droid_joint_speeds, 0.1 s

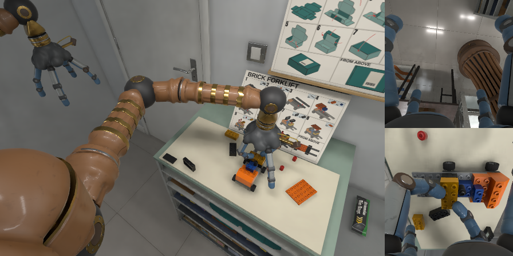R joints 16 85 92 107 96 90 -25, 311 -773 91, 0 0 -100, 14 99 0, 25, tips 0 -22 163, 131 0 169, 0 23 163, -131 0 169. L joints 3 104 -85 64 -80 101 -28, 745 -119 335, 0 0 -100, 0 -100 0, 195, tips 0 110 179, 110 0 179, 0 -110 179, -110 0 179. Torso joints 308. Base. Camera -73 -448 748, 69 -14 -71, -29 -95 -9

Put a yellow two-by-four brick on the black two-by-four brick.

[0.01, -0.03, 0.04, -0.02, 0.04, -0.03, 0.01, 0.95, 0.000, 0.000, 0.000, 0.000, 0.000, 0.000, 0.000, 0.000, 0.000, 0.000, 0.000, 0.000, -0.02, 0.00, -0.01, -0.02, 0.00, 0.00, -0.01, 0.00, 0.000, 0.000, 0.000, 0.000, 0.000, 0.000, 0.000, 0.000, 0.000, 0.000, 0.000, 0.000, -0.001, 0.000, 0.000, 0.00]
